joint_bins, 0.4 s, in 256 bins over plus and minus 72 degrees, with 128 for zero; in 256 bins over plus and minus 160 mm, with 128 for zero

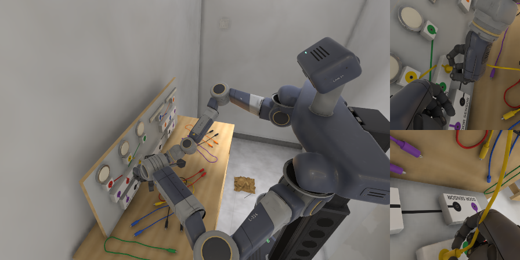R joints 16 88 -122 79 -3 -29 -16, 674 3 165, 100 5 1, -2 71 -70, 3, tips 18 33 107, 20 58 110, 6 45 63, -10 43 56, -22 41 51. L joints 43 88 -88 84 88 -54 -14, 583 134 205, 11 8 -99, -61 79 0, 11, tips 17 -28 106, 18 -65 108, 7 -43 74, -10 -40 66, -21 -40 59. Torso joints 633. Base. Camera 302 626 878, 16 -79 -59, -98 -21 2

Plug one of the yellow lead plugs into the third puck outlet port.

129 128 126 138 126 119 130 70 126 116 128 125 143 127 128 127 133 128 126 132 128 127 131 128 127 128 128 128 128 128 29 128 128 128 128 128 128 128 128 128 128 128 128 128 128 128 130 128 128 128
